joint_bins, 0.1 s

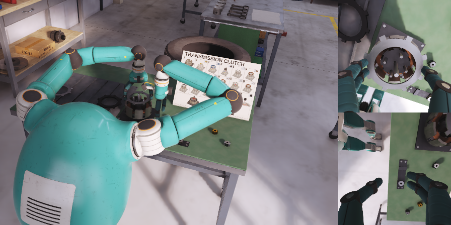R joints 112 78 -56 131 116 -99 75, 350 -183 170, 1 0 -100, 99 13 1, 52, tips 0 -35 145, 12 34 146, -12 35 147. L joints 118 35 -72 79 -82 95 4, 520 -17 111, 0 -2 -100, 39 -92 1, 111, tips 0 66 146, 12 -63 147, -12 -62 147. Torso joints 415. Base. Camera -718 -490 945, 80 20 -57, 29 -95 8

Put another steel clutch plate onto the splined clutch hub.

128 128 128 128 128 128 128 105 128 128 128 128 128 128 128 128 128 127 127 127 128 127 127 127 196 128 128 128 128 128 128 128 128 128 128 128 128 128
